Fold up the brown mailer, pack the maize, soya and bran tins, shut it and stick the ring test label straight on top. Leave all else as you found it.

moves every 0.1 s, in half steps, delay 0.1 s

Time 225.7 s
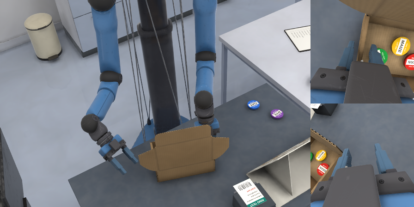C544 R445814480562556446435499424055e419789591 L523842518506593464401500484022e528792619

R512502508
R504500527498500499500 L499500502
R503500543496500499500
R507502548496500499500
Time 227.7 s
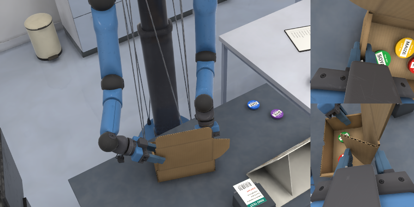C544 R475814496582557511519493402035e424779570 L523843518506593464401500483013e528792619

R504498501499500502490
R500500500500502500490
R500500500500502500490
hold
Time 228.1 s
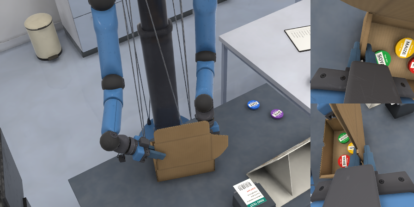C544 R475814496581557511518493402025e424779570 L523843519506593464401500484013e528792619

hold
R500500500
hold
hold
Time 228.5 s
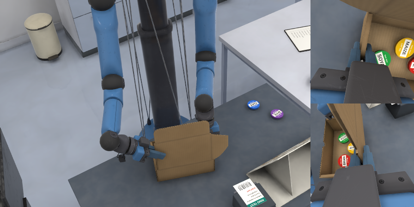C544 R475814497581557512519493402008e424779570 L523843518506593464401500485013e528792619

hold
hold
L500498500500498500510
L499492502500498500519
L499472504
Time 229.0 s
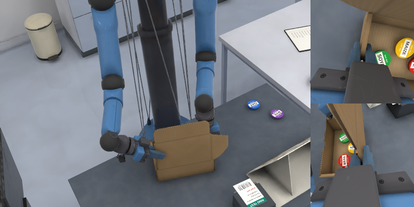C544 R475814497581557512520493402008e425779569 L523843519506593464401500484015e528792619

L500450507500500500500
L508428506494506501500
L523412498488516504500
L548416479475534510500
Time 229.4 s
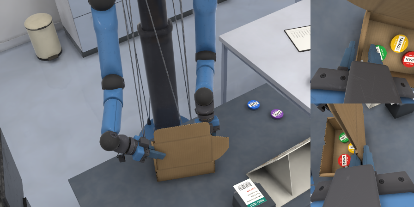C544 R475814496581557511518493402008e424779570 L524830520504592461401499488032e528792621

L572426464460550510500
L581430460451556509497
L581428460447554508500
L579426464443550506500
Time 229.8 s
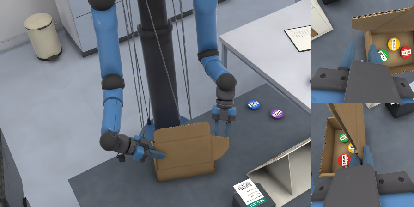C544 R475814496581557511518493402008e424779570 L539813513479575438404494526032e533792622

L572432471445546504500
L544456484466528501500
L513484494488508500500
hold
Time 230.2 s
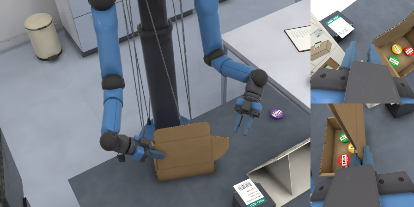C544 R475814496581557511518493402008e424779570 L552802507459553426414505551029e538791618

hold
hold
hold
R501500498503500499500 L487512480500504500500
